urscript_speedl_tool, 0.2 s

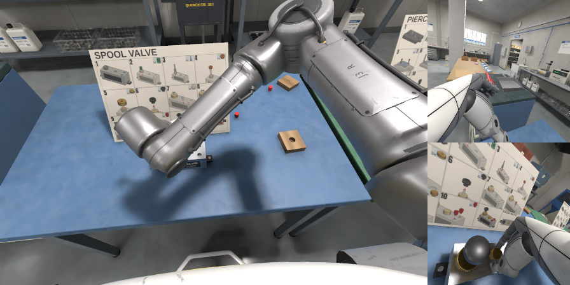R -97 499 342, 0 100 0, 49 0 87, 14, tips 15 28 134, 17 68 136, 7 49 68, -11 47 60. L -544 248 233, -14 66 74, 98 17 3, 104, tips 9 10 133, 25 -112 135, 6 -113 135, -11 -113 131. Base. Head -6 54. Camera 578, 0 81 59, 100 0 0

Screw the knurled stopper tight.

speedl(in_tool([0.006, 0.002, 0.003, 0.02, 0.02, -1.82]), a=5) # right
rq_move(220) # right
set_thumb([0.000, 0.000, 0.000]) # right
set_index([0.000, 0.011, 0.001]) # right
set_middle([0.000, 0.000, 0.000]) # right
set_ring([0.000, 0.000, 0.000]) # right
speedl(in_tool([-0.001, -0.002, 0.000, 0.00, 0.00, 0.00]), a=5) # left
rq_move(0) # left
set_thumb([0.000, 0.000, 0.000]) # left
set_index([0.000, 0.000, 0.000]) # left
set_middle([0.000, 0.000, 0.000]) # left
set_ring([0.000, 0.000, 0.000]) # left
set_base([0.000, 0.000, 0.00])
set_head([0.00, 0.00])
